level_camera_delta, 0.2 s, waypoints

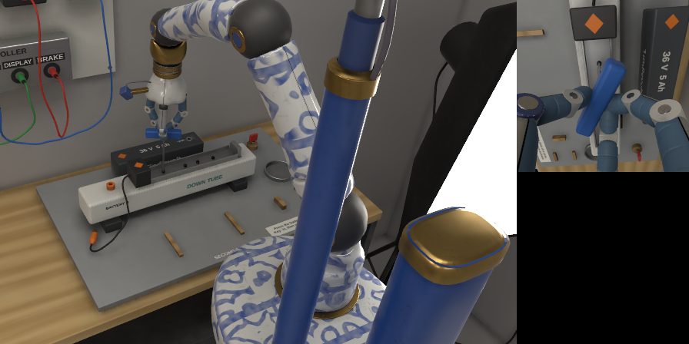R -126 753 1098, -2 100 2, 1 -2 100, 9, tips 0 -18 145, 6 8 142, -3 8 141. Base. Camera 1797, 7 61 79, 99 -11 0

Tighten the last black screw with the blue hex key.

R503501497500610500527t500536474i468477463m529476466 B500500500
